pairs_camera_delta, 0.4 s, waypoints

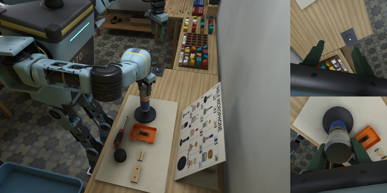R -3 -30 996, 2 72 70, 69 50 -52, 52. L 69 -352 1080, 3 71 71, -60 -55 58, 60. Base. Camera 889, -2 -70 -71

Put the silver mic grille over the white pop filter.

R: position x=+0 y=+5 z=+5 rotation rx=+0.0 ry=+0.1 rz=+0.0 grip=-6 | L: position x=+0 y=+0 z=+0 | base forward=+0 left=+0 turn_left=+0.0
